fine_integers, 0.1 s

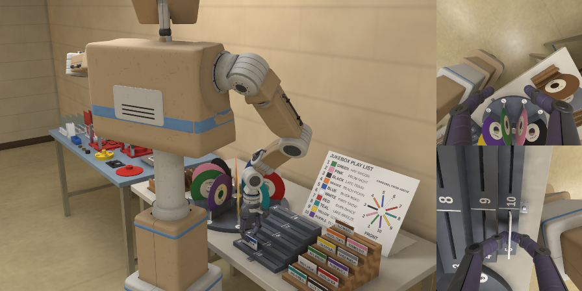R 231 -172 55, -4 1 -100, -94 34 4, 0, tips 0 -7 145, 0 7 146. L 266 417 310, -5 -3 -100, 82 58 -6, 52, tips 0 34 146, 0 -34 146. Base. Camera -1020 -877 880, 79 53 -31, 55 -83 -1
23127,-17224,5541,17882,-25483,-529,0,0,-739,14542,0,718,14623,26647,41694,31006,-14320,-27651,798,5228,0,3445,14569,0,-3443,14635,0,0,0

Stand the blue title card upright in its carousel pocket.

23233,-17256,4873,17876,-25482,-525,43,0,106,14170,0,-492,14065,26650,41673,31013,-14322,-27648,798,5242,0,3445,14533,0,-3371,14630,1,-6,1
